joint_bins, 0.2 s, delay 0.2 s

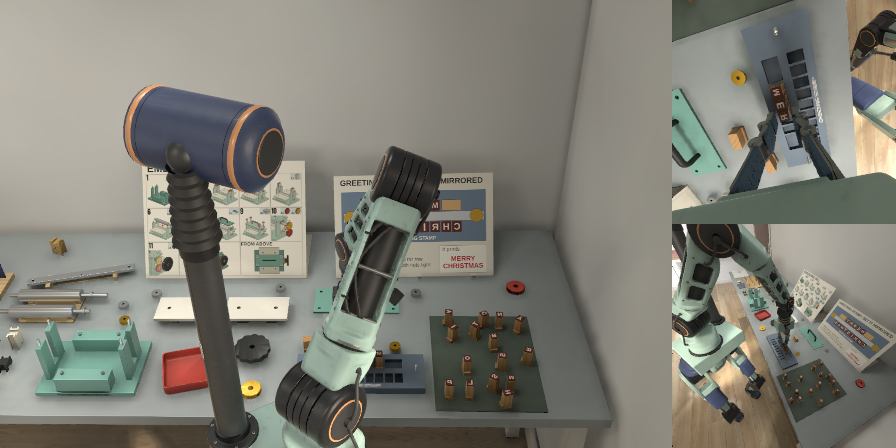R joints -17 34 41 125 -40 35 -61, 267 310 864, 0 0 -100, -52 -85 0, 26. Torso joints 357. Base. Camera -286 -713 2015, 37 73 -58, 88 -47 -4

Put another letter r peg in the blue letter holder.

147 127 133 119 134 138 104 48 128 128 128 128
